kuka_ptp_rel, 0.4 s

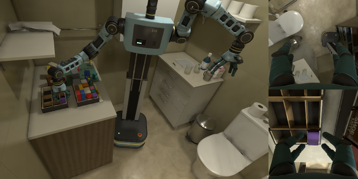R joints -10 34 28 78 35 -85 -147, 313 -566 80, 1 0 -100, -46 89 0, 47, tips 19 -32 131, 19 31 131, -19 31 131, -19 -31 131. L joints 147 -14 119 115 -141 -65 16, 326 464 459, 0 0 -100, 0 -100 0, 112, tips 19 66 131, 19 -66 131, -19 -66 131, -19 66 131. Torso joints 918. Base. Camera 1070 -127 863, -77 8 -64, -1 99 13

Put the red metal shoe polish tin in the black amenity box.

R: PTP_REL {A1 -6.44, A2 -3.72, A3 11.94, A4 6.41, A5 -0.82, A6 -4.72, A7 13.69}
R: GRIP(48.6)
L: PTP_REL {A1 0.01, A2 -0.02, A3 0.02, A4 0.07, A5 0.02, A6 0.05, A7 -0.03}
